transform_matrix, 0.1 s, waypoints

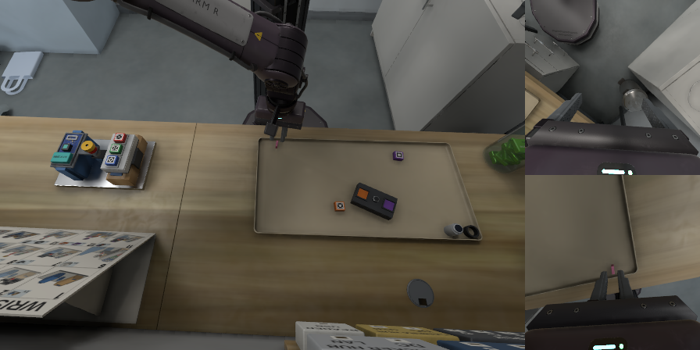R 247 -295 812, 1 0 -100, -75 -67 -1, 18. L 410 422 975, 0 0 -100, 0 100 0, 110. Base. Camera 512 -552 1353, -33 26 -91, 61 79 0
right matrix: 0.667 -0.745 0.005 0.247 -0.745 -0.667 0.002 -0.295 0.002 -0.005 -1.000 0.812; gripper: 0.018
left matrix: -1.000 0.000 -0.002 0.410 0.000 1.000 -0.001 0.422 0.002 -0.001 -1.000 0.975; gripper: 0.110
base: 0.000 0.000 0.000

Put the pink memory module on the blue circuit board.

right matrix: 0.662 -0.750 -0.003 0.247 -0.750 -0.662 0.002 -0.296 -0.003 0.001 -1.000 0.775
left matrix: -1.000 0.000 -0.002 0.411 0.000 1.000 0.000 0.422 0.002 0.000 -1.000 0.975
